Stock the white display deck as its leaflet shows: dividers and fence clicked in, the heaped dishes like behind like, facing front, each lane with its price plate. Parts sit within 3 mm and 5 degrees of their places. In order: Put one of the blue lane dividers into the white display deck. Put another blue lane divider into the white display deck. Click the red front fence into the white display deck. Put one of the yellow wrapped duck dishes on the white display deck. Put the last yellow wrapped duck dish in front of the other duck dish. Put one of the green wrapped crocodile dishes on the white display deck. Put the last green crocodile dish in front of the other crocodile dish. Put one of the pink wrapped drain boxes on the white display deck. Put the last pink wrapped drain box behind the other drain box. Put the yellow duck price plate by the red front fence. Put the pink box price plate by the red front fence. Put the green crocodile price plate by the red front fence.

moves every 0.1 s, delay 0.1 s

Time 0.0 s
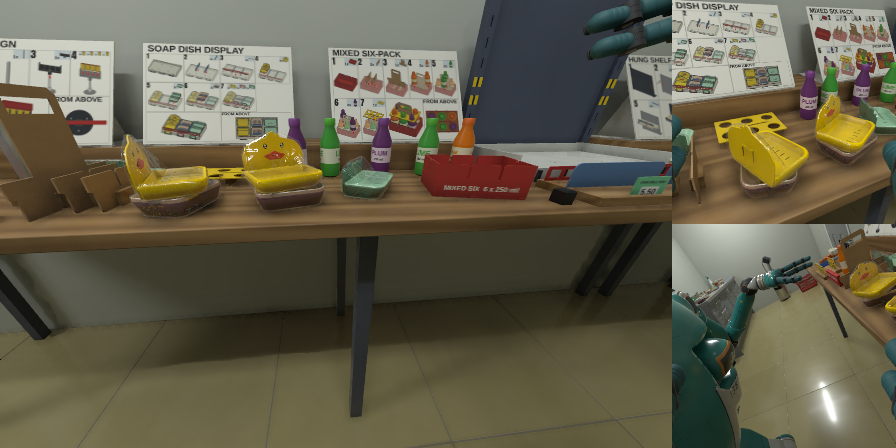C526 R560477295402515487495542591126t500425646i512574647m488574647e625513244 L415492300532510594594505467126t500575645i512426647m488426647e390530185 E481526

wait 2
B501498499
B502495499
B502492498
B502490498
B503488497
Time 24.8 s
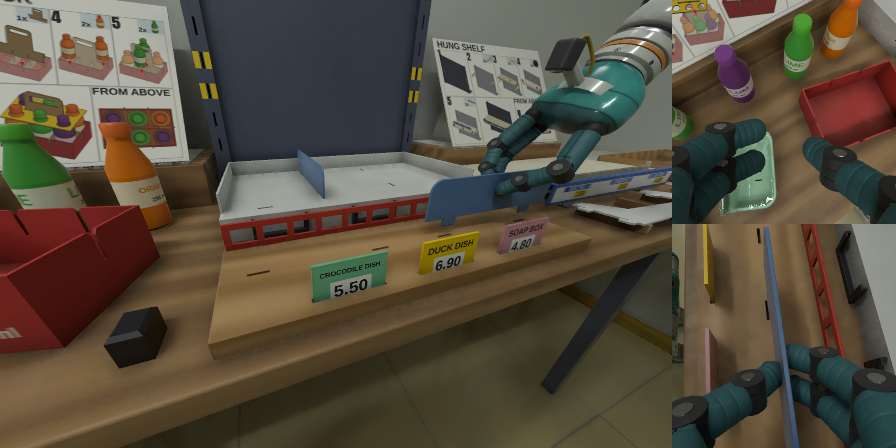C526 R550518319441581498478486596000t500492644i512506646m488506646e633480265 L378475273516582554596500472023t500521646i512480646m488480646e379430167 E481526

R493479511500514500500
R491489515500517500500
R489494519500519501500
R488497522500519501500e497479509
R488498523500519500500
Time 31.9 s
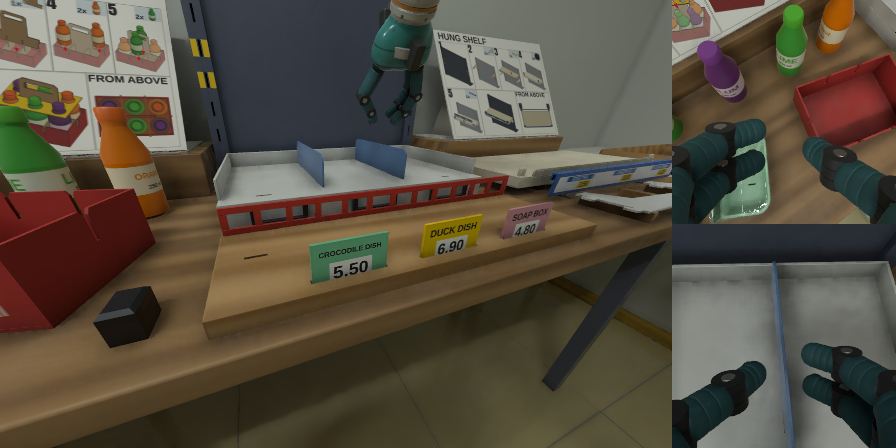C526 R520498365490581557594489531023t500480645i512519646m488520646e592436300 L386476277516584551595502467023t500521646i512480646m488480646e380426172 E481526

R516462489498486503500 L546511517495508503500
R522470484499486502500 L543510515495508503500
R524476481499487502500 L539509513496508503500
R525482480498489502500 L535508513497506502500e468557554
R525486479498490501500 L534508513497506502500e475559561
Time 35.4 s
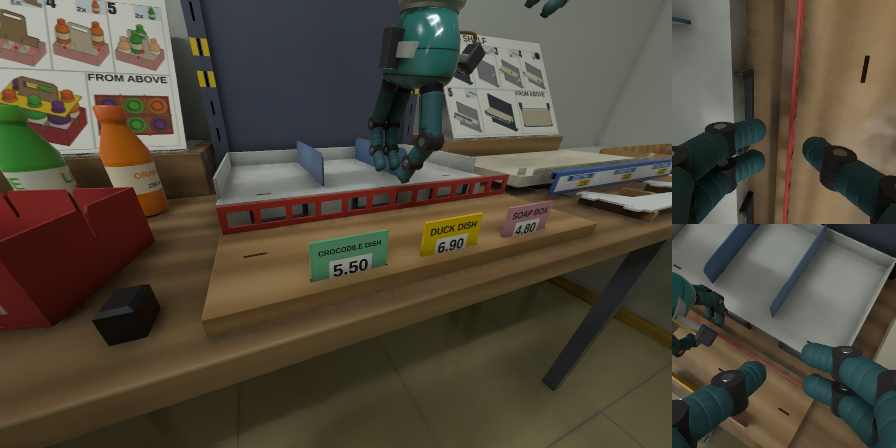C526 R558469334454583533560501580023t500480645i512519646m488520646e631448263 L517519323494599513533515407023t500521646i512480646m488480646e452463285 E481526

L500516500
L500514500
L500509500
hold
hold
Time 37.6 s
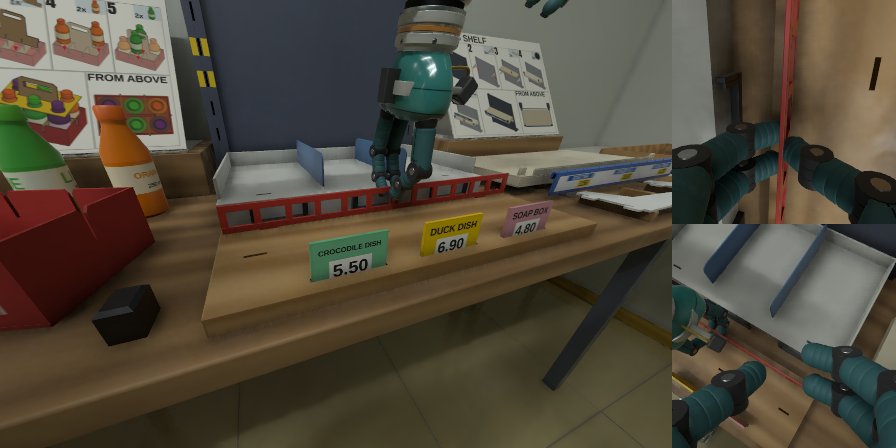C526 R558469334454583533560501580023t500480645i512519646m488520646e631448263 L517525322494599513533515407000t500506644i512493646m488493646e452466285 E481526

L498475507t500469478
L494473517
L490479527
L488490535500501500500
L488499533
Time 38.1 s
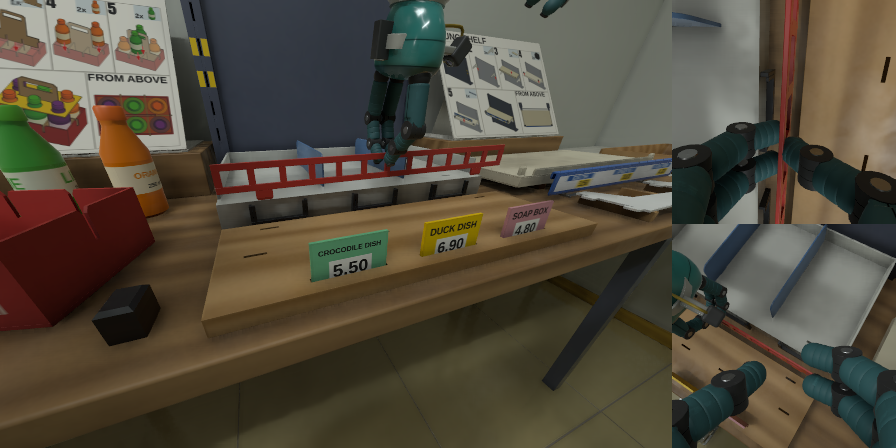C526 R558469334454583533560501580023t500480645i512519646m488520646e631448263 L514513331494599513533514407000t500506644i512493646m488493646e455460284 E481526

L491503524500500500500
L496504514
hold
hold
L500500500
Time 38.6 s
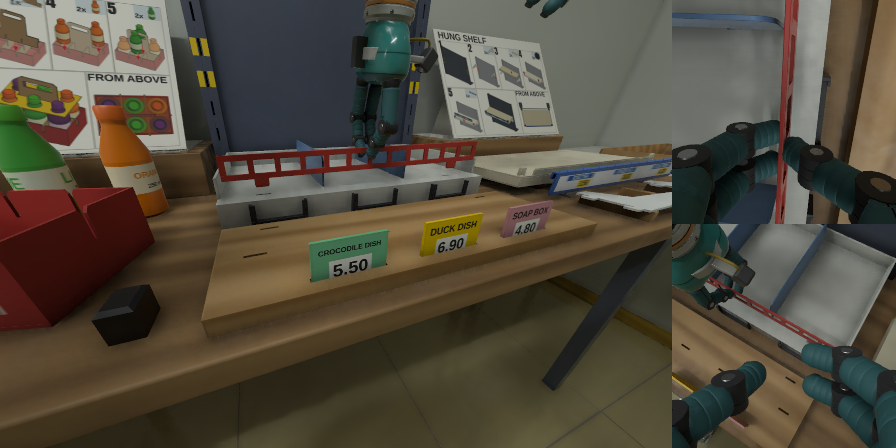C526 R558469334454583533560501580023t500480645i512519646m488520646e631448263 L511514340494599513532514406000t500506644i512493646m488493646e458460284 E481526

hold
L499502501
L499507501
L499509501
L500509501
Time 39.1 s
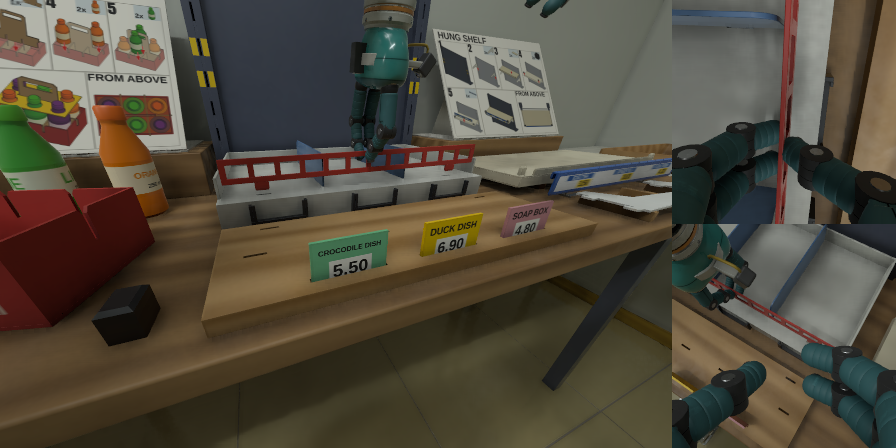C526 R558469334454583533560501580023t500480645i512519646m488520646e631448263 L510517341494599513532514406000t500506644i512493646m488493646e458461284 E481526

L500508501m500528483
L500508500
L500506500
hold
hold
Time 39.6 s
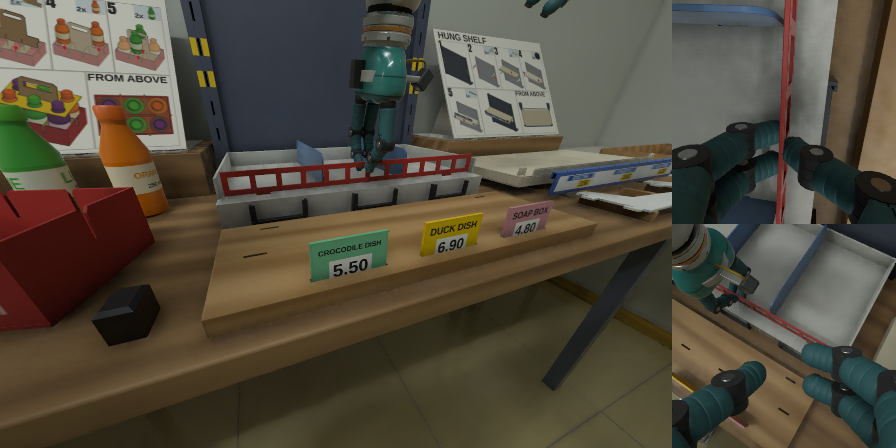C526 R558469334454583533560501580023t500480645i512519646m488520646e631448263 L511520341494599513532514406000t500506644i512493646m488493646e458463284 E481526

hold
L500504500
L500508500
L500510500
L500513500t500470479i500527484
L499515500t500469478i500526485m500527485
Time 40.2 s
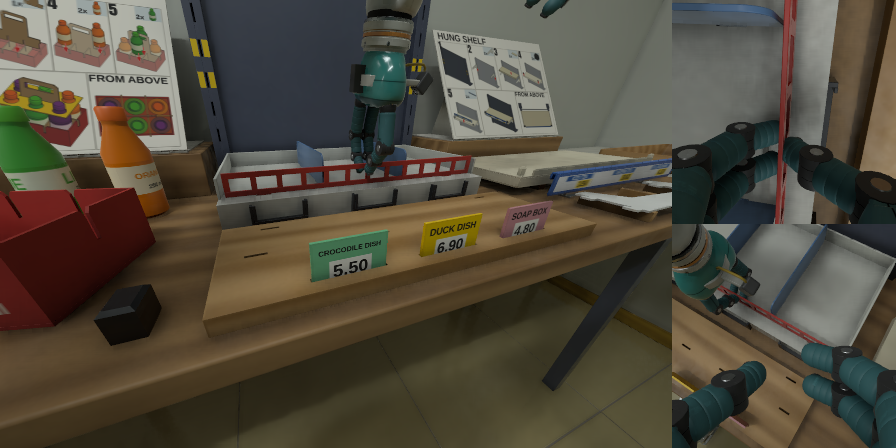C526 R558469334454583533560501580023t500480645i512519646m488520646e631448264 L511521341494599514532515407000t500506644i512493646m488493646e458464284 E481526

hold
L499505501
L498492504t500475482i500522487
L498491504
hold
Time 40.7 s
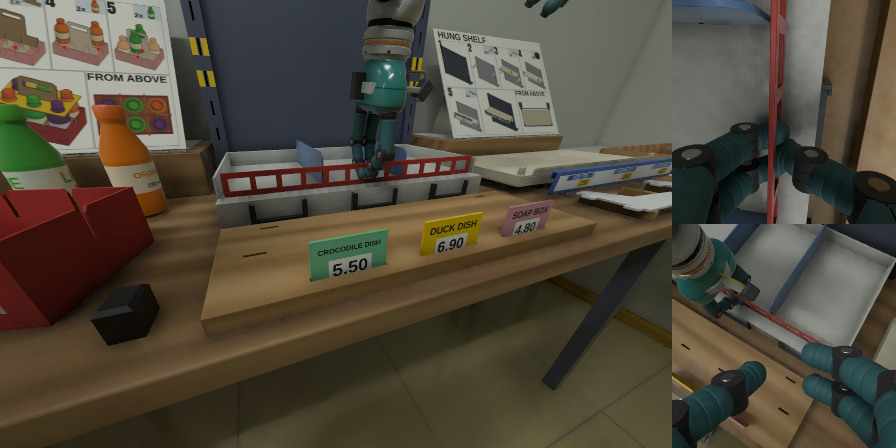C526 R558469334454583533560501580023t500480645i512519646m488520646e631448263 L511523340494599511532513406000t500501641i512495645m488496645e458465284 E481526

hold
L498492504502499501500
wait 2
Lt500480488i500518491m500518490
Lt500493496i500506497m500507497
Lt500501500i500499500m500499500
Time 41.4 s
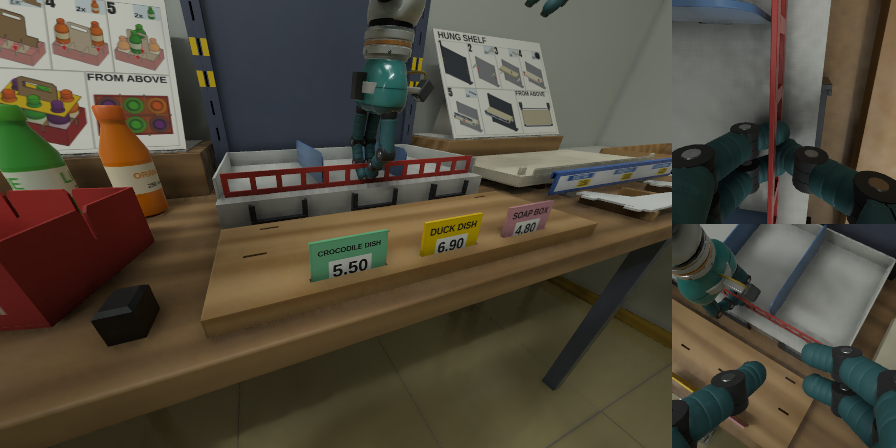C526 R558469334454583533560501580023t500480645i512519646m488520646e631448263 L511523340494599511532513406000t500502641i512495645m488495645e458465284 E481526

Lt500502500i500498500m500498500
Lt500502499i500497499m500497499
Lt500501499i500497499m500497499
Lt500511501i500489500m500488500
Lt500515502i500487500m500487500
